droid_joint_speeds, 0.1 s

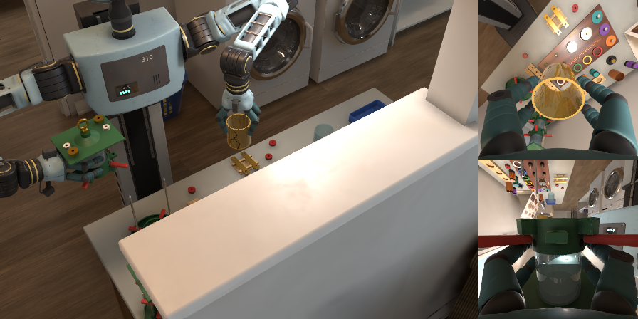R joints 112 90 -112 110 -15 79 4, 365 -225 366, -15 96 -25, -99 -15 0, 70, tips 19 -42 131, 19 44 131, -19 39 131, -19 -39 131. L joints 142 48 -126 116 -58 83 108, 402 184 325, 0 1 -100, 60 80 0, 53, tips 19 34 131, 19 -35 131, -19 -35 131, -19 35 131. Torso joints 712. Base. Camera 1420 -325 1343, -63 31 -71, 46 89 -2

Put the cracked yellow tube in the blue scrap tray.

[-0.01, 0.04, -0.01, -0.04, 0.01, 0.08, -0.04, 0.51, 0.000, 0.000, 0.000, 0.000, 0.000, 0.000, 0.000, 0.000, 0.000, 0.000, 0.000, 0.000, 0.00, -0.08, 0.03, -0.01, 0.03, -0.01, 0.06, 0.66, 0.000, 0.000, 0.000, 0.000, 0.000, 0.000, 0.000, 0.000, 0.000, 0.000, 0.000, 0.000, 0.000, -0.011, 0.261, 0.19]
